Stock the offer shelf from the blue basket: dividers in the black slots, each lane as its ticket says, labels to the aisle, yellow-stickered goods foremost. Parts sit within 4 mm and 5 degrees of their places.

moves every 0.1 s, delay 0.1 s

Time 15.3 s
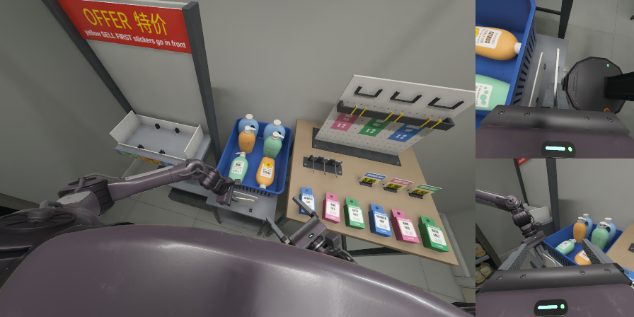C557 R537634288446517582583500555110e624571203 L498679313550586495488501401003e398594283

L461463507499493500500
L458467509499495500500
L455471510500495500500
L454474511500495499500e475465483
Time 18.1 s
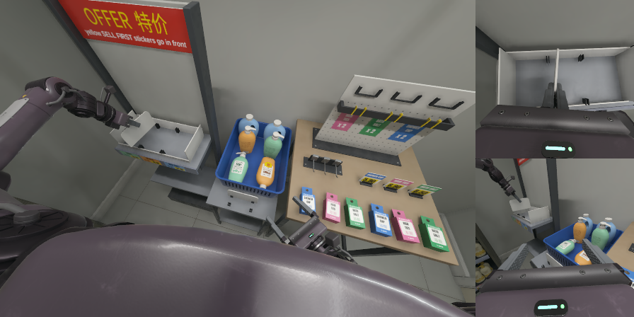C557 R537634288446518582583500555110e624571203 L386631384518587546593499464003e380564279

L499505506501494500500
L500502502500497501500
hold
hold
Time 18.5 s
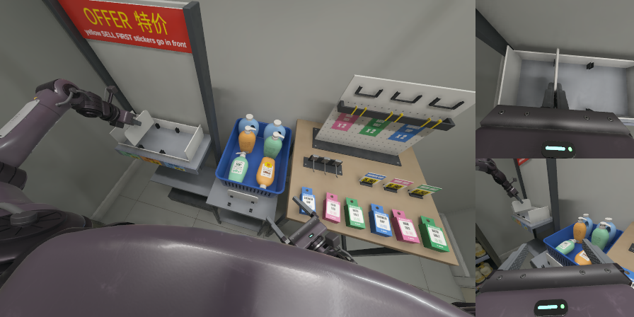C557 R537633288446517582583500555110e625571203 L385633387514587548596500472003e381566280

hold
L501499499
L501499500
L503501503
L504503506500500499500
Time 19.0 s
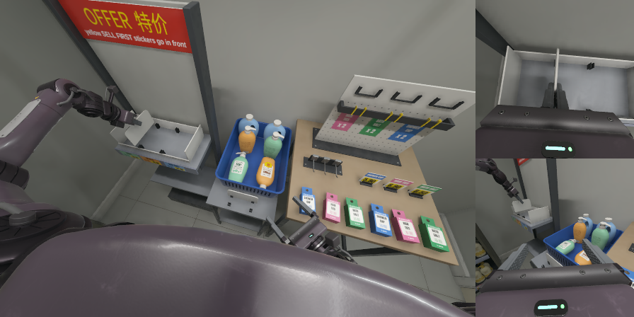C557 R537634288446518582583500555110e624571203 L385633388514587548596500472003e382567281

L503505506
L502506504
L501506501
L501506499
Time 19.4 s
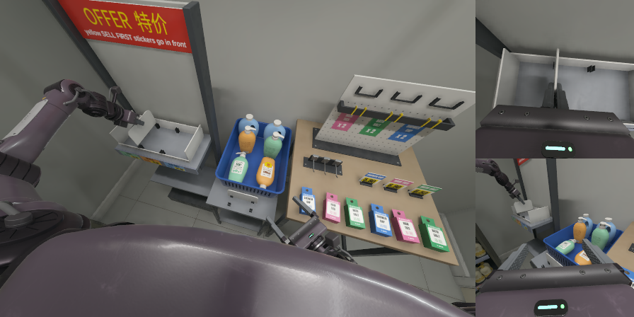C557 R537634288446518582583500555110e624571203 L386636390515587548596499472003e384569283

L501508498
L501510498
L501511498
L501511499
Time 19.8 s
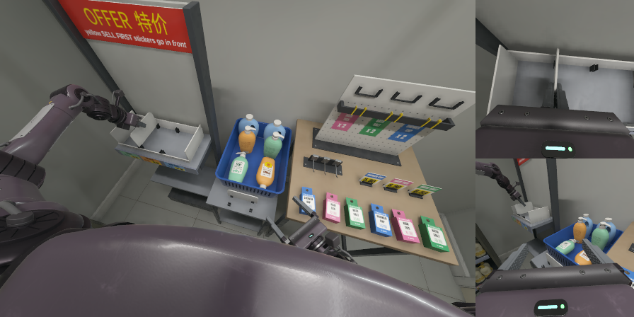C557 R537634288446517582583500555110e624571203 L386641390515587548596499472003e384570284

L501510499
L501508499
L501504498
hold
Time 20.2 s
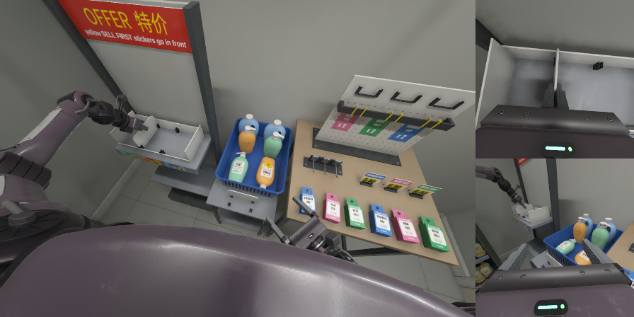C557 R537634288446517582583500555110e624571203 L386645391515587548596499472003e385572284

hold
hold
L501501499500501500519
hold
hold
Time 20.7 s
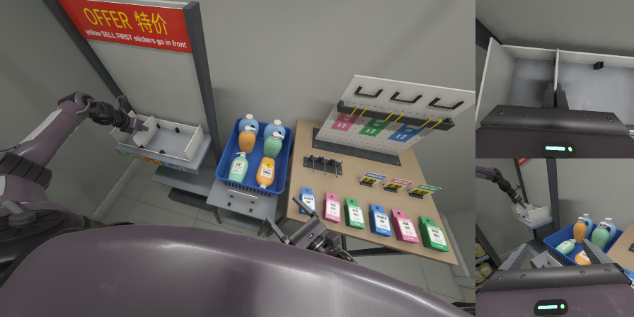C557 R537634288446517582583500555110e624571203 L386645391515586548596499472003e385572285

hold
hold
hold
hold
hold
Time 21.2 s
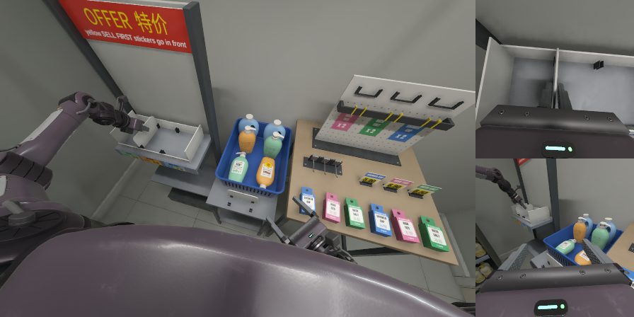C557 R537634288446518582583500555110e624571203 L387646390515587548596499471022e385572284

hold
hold
L501494498
L500489498
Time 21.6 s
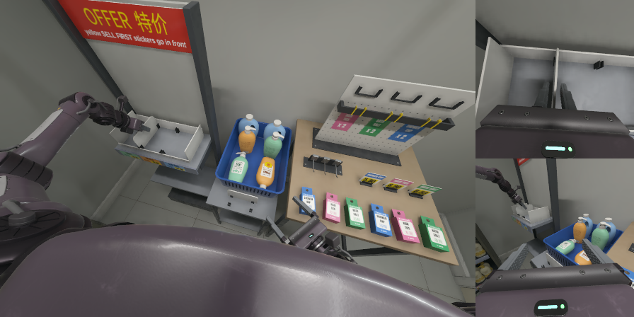C557 R537633288446517582583500555110e624571203 L387645390515587548596499471022e385572284

L500482498
L500475497
L500474497
L500476497
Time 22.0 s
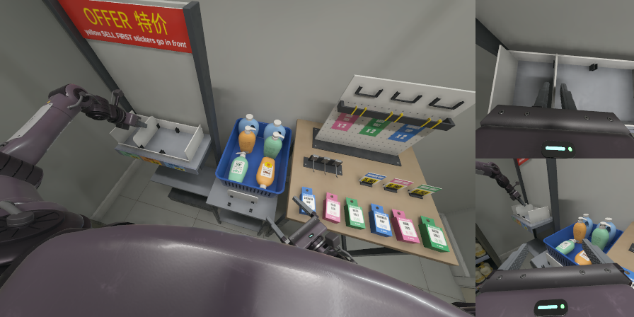C557 R537634288446517582583500555110e624571203 L386636390515586548596499471022e383568283

L501484497
L501492498
hold
hold
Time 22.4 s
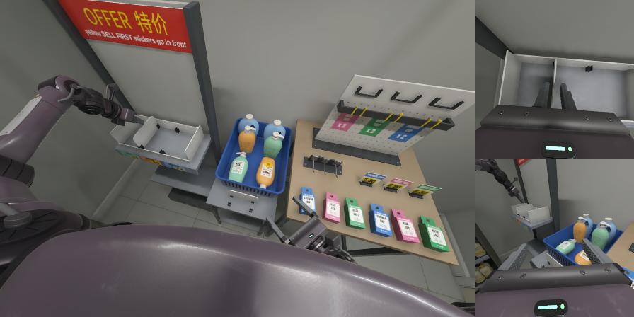C557 R537634288446518582583500555110e624571203 L386632389515587548596499471022e382566282

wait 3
L502499498
hold
hold
L501498499
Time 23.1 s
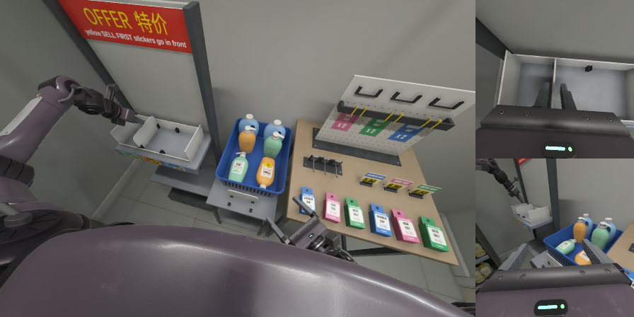C557 R537634288446517582583500555110e624571203 L386632389515587548596499471022e382566282

hold
L502498498
L507493494498501501500
L515488490496503502500
L527486486497505502500
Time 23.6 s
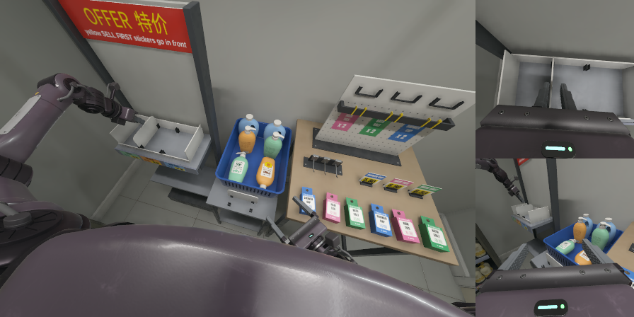C557 R537633288446518582583500555110e625571203 L390630387515588545595500469022e382565282

L537488482498505502492
L545489479498506503500
L552490478499507503500
L554494477500508504500
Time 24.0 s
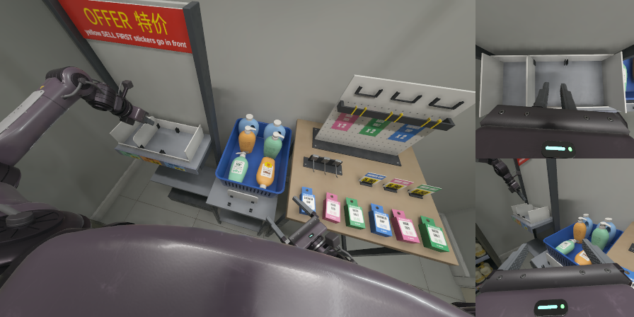C557 R537634288446517582583500555110e624571203 L409625379515590541592503461020e380563279

L555497478501509504500
L554500478501510504500
L554503477501512505500
L553508477502514506500
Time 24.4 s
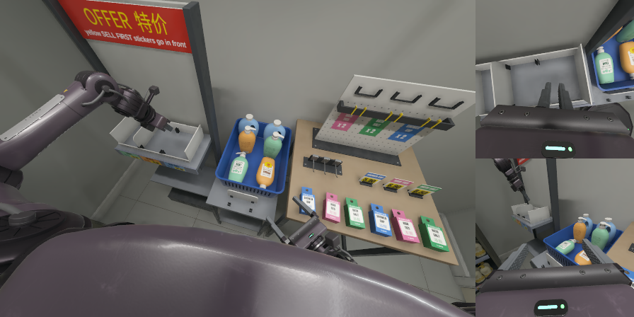C557 R537634288446517582583500555110e624571203 L436625368515590541582512444014e381566280

L552513477502517507500
L549519477502519508500
L547524477502521509500
L545528476501523509500
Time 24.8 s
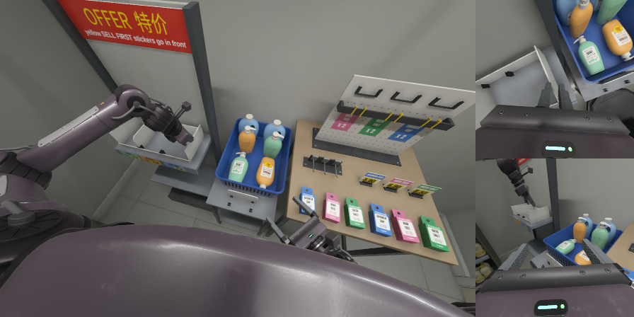C557 R537634288446517582583500555110e624571203 L455633359515591540563522426014e387574286

L543531476500524510500
L541534475499524510500
L540534475498524508500
L540534473496523507500
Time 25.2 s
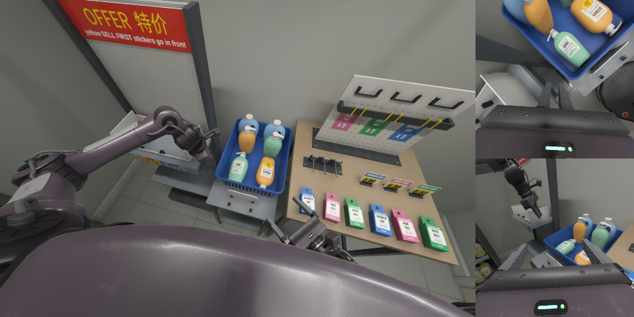C557 R537634288446517582583500555110e624571203 L474648348515593533528528408014e397584292

L539533472495522507500
L540532471493520505500
L540531471491519504500
L539530471490517503500
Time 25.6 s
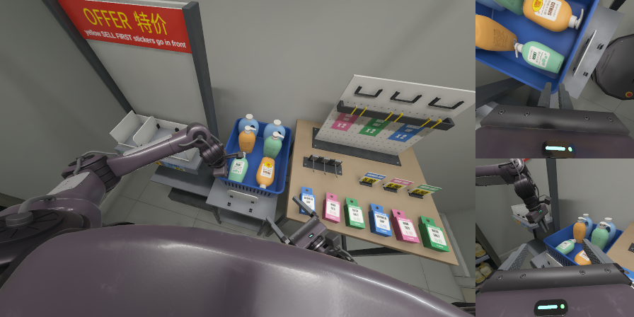C557 R537634288446517582583500555110e624571203 L492663335515597518495518402014e412592298

L537528472490515502500e538507515
L530525476491512501500e532503513
L522522482492509501500
L512517488494506500500
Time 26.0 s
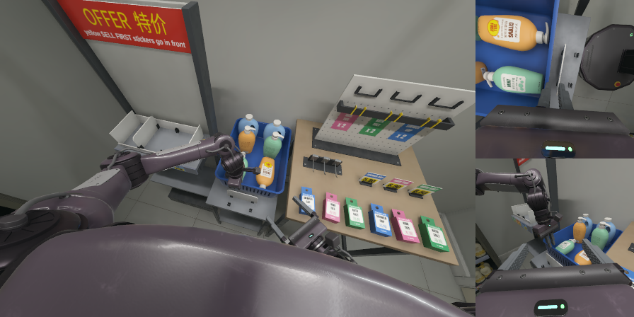C557 R536634288446517582583500555110e624571203 L505675325513599501475504403014e426595302

L505510494496503500500
L501506497
hold
hold
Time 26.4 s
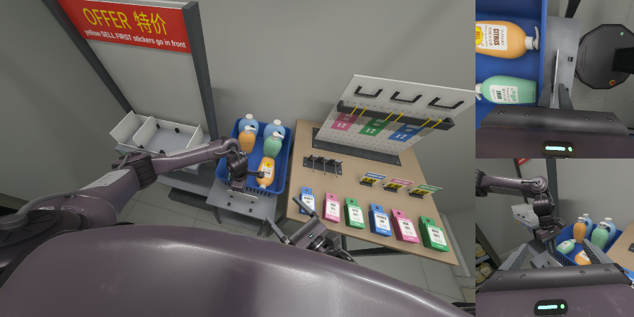C557 R536633288446517582583500555110e624571203 L507679324513599497473500404014e429596302

hold
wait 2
L498500500
hold
L498500500
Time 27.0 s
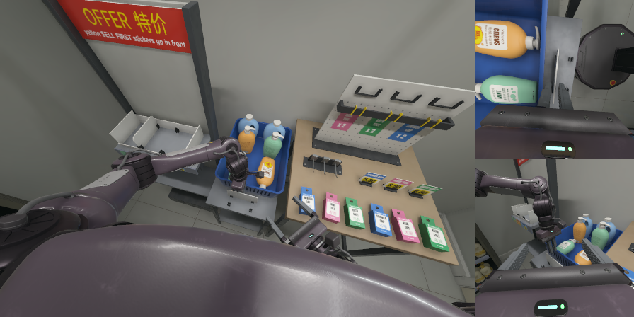C557 R536634288446517582583500555110e624571203 L507679324513599497473501404014e429596302

hold
R499499499
L499500499
L499508499499500499500
L499518498
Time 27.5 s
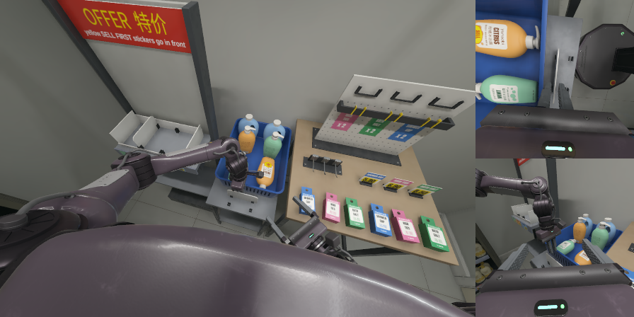C557 R536633288446517582583500555110e624571203 L507681324514599496473500404014e429597302

L500523497
L500525497500501500500
L500525498
L500523499
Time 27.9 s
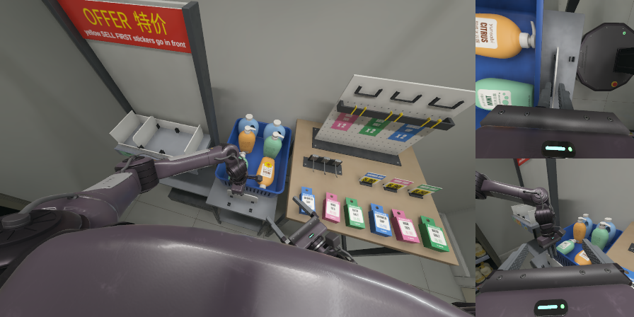C557 R537633288446517582583500555110e624571203 L507690323514599495472499404014e431599300

L499521500
L499517500
L499510499
hold
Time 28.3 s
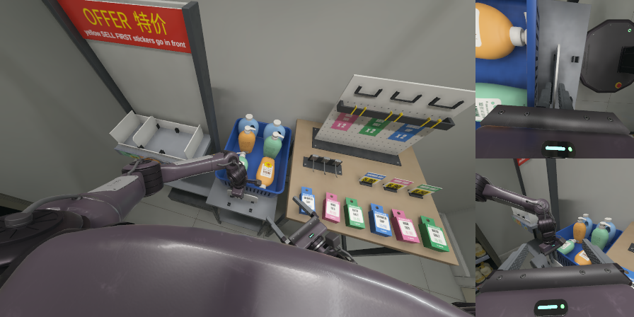C557 R536633288446517582583500555110e624571203 L507699323513599495472499404014e434601299

L500500499
L499500499500500500486
hold
L499499500
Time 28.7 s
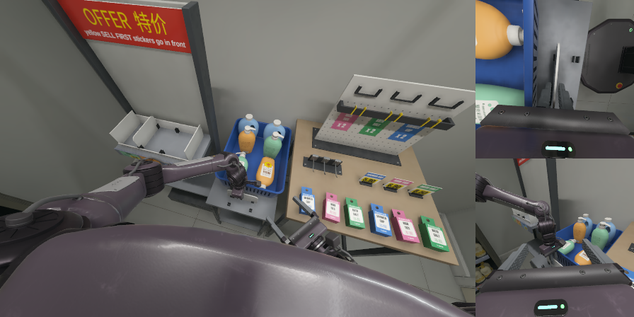C557 R536633288446517582583500555110e624571203 L507700323513599495472499404012e434601299

hold
hold
hold
L494490497500497499500
L487481495500495499500
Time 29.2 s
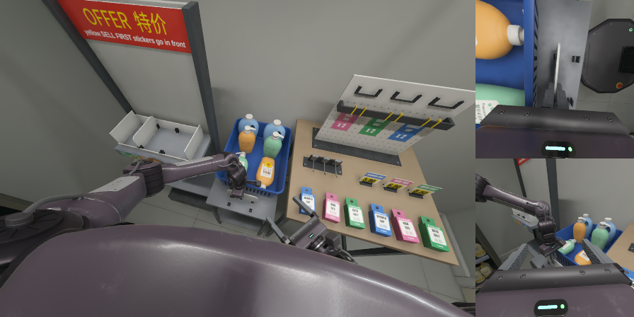C557 R536633288446517582583500555110e624571203 L507699323514599495472499404003e432601299

L476476491500492500500
L465472486498487501500
L458469485497485501500e460492486
L457467488499485501500
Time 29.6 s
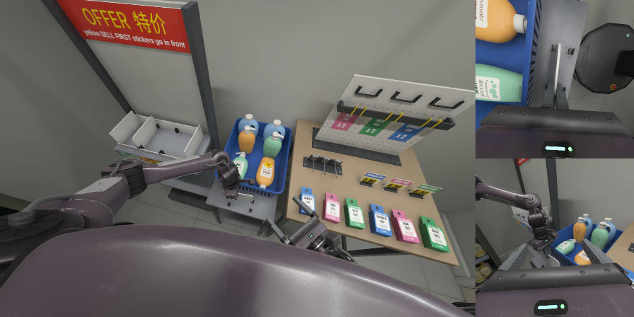C557 R536633288446517582583500555110e624571203 L493686319515599498489500401003e415598295

L457468490500484501500
L457468492500484500500
L456468493499485500500
L455468495499486500500
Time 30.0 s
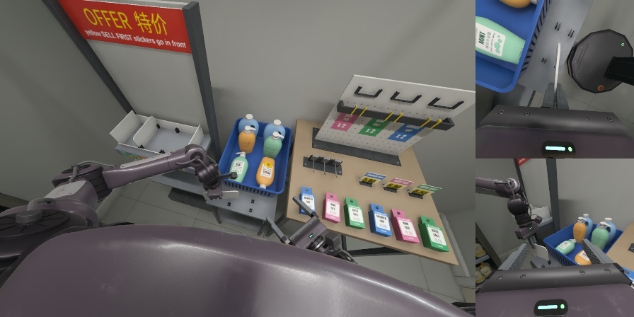C557 R537634288446517582583500555110e624571203 L476673316515599501511500401003e396588287

L456468497500486500500
L456467500500485500500
L457467504500485500500
L457468507499485501500
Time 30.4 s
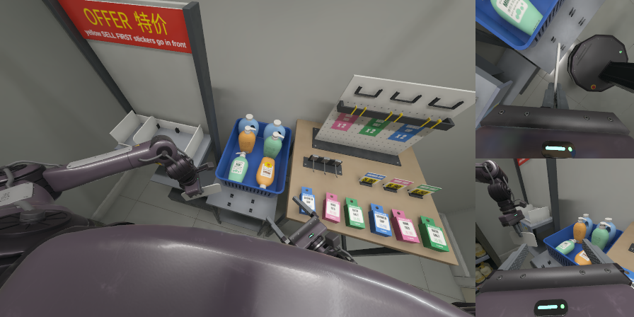C557 R537634288446517582583500555110e624571203 L457659316514599505533500406003e381571278

L458468511499485501500
L459469515500486500500
L460470520500485500500
L462470525500485500500
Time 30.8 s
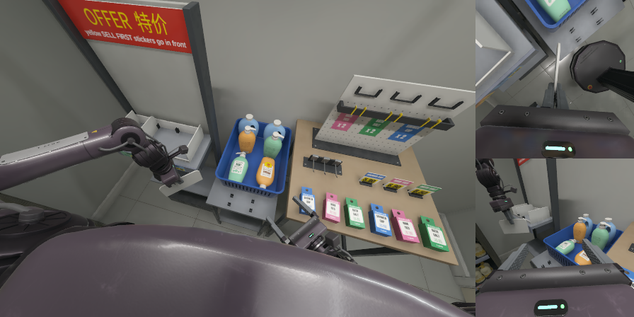C557 R537634288446517582583500555110e624571203 L438645322512599507554499416003e375556270

L465473531500485500500
L468476537500484501500
L473480541500485501500
L478483543500485500500
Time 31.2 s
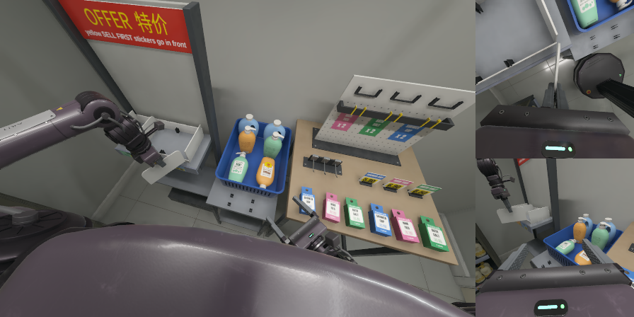C557 R537634288446517582583500555110e624571203 L423633337510599509573499431003e375556272

L484488539500487500500e510508523
L489493534501490501500e510497524
L491494532501491501500e511495524
L492496537500489501500e516498529
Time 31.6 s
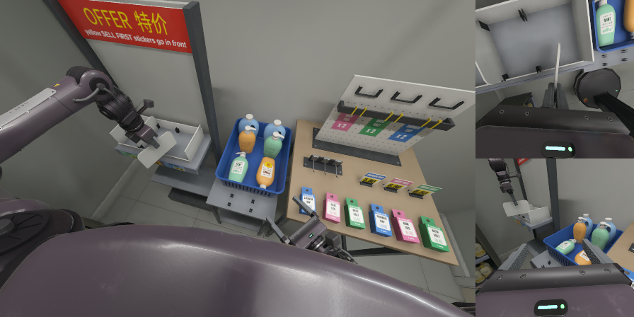C557 R537633288446517582583500555110e624571203 L416628356508599511585498448003e380557282

L492499545501486501500e522501536
L495505544501486501500e523498533
L498509535500488500500e522496528
L500509523501491500500e516498519
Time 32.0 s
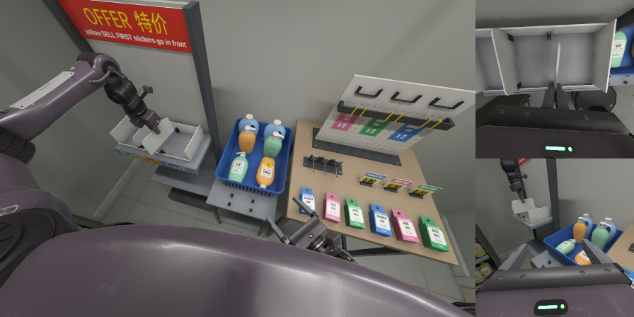C557 R537633288446518582583500555110e624571203 L413630373506599512593499464003e390555296

L500508511501494501500e510500511
L500504504
L501501501501499500500
hold
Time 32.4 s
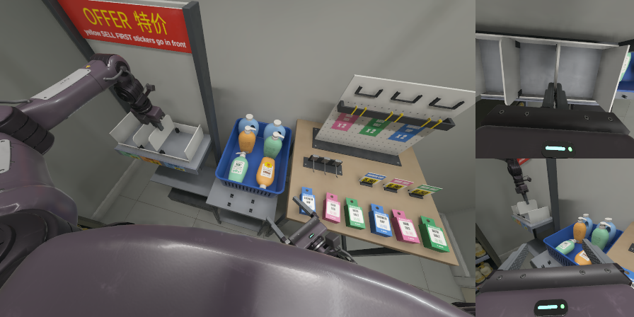C557 R537633288446517582583500555110e624571203 L413633378504599513596500471003e392556299

hold
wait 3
L501499499
L502499498
hold
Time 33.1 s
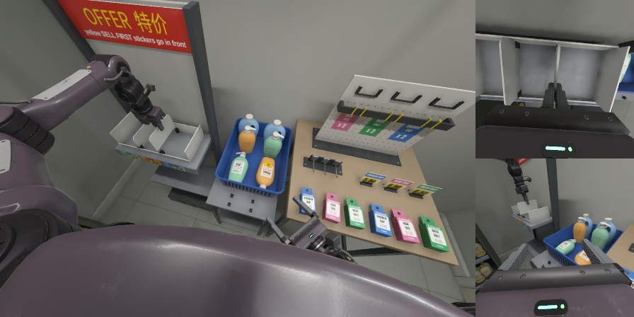C557 R537633288446517582583500555110e624571203 L413633379505599513596499471003e392556299

hold
L503501503500499500500
L506503506
L505505504
